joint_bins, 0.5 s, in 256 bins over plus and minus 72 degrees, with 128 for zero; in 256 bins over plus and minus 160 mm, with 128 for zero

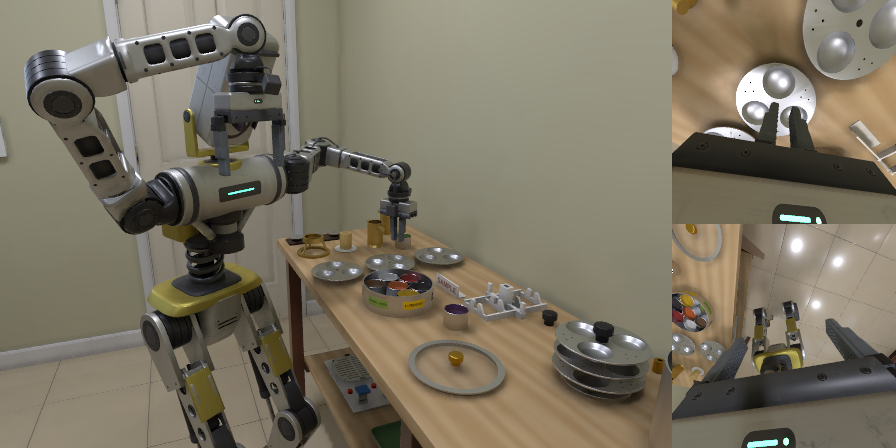R joints 153 32 -109 97 -37 102 -118, 317 -126 432, 0 0 -100, 0 -100 0, 110. L joints 83 124 -93 113 -89 80 -101, 176 555 96, 1 0 -100, 100 0 1, 16. Torso joints 382. Base. Camera 959 -643 557, -63 72 -28, 76 65 -2

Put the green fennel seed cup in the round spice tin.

128 128 128 129 128 128 128 255 131 127 124 86 134 128 86 38 129 128 128 128
